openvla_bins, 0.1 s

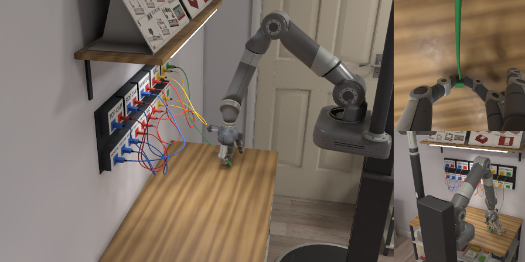R 136 132 2173, -4 89 46, 44 -39 81, 13, tips 0 -18 175, 30 111 168, 0 18 177, -30 110 169. Base. Camera 1852, 1 -91 -42

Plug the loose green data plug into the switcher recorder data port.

128 128 128 128 128 128 0 128 128 128 128 128 128 128 128 128 128 128 128 128 128 128
